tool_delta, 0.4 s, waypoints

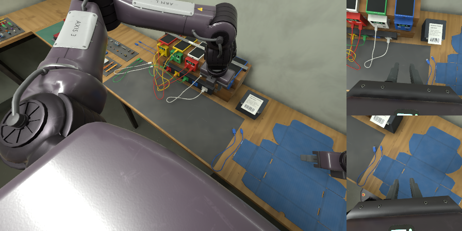R 465 504 135, 3 94 34, 100 0 -9, 28. L 173 453 421, 23 93 28, 78 -1 -63, 28. Base. Camera 1526, 0 85 52, 100 0 0

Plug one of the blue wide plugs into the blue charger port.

R501499500500500500500 L500499500500500500500 B497474500
